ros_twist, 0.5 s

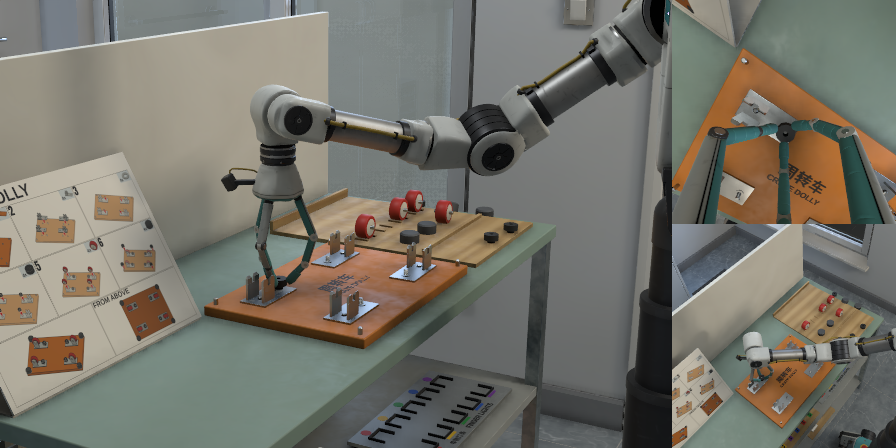R 659 -10 43, 0 0 -100, -19 -98 0, 24, tips 0 -17 198, 19 8 199, -15 9 198. Base. Camera 142 1662 636, 23 -93 -27, -97 -24 0

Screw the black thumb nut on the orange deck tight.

twist: {linear: {x: -0.026, y: -0.035, z: 0.053}, angular: {x: 0.00, y: 0.00, z: 0.05}}
gripper: {position: 0.037}
thumb: {thumb_x: 0.000, thumb_y: -0.017, thumb_z: 0.001}
index: {index_x: 0.012, index_y: 0.009, index_z: 0.001}
middle: {middle_x: -0.014, middle_y: 0.009, middle_z: 0.001}
cmd_vel: {linear: {x: 0.000, y: 0.000}, angular: {z: 0.000}}
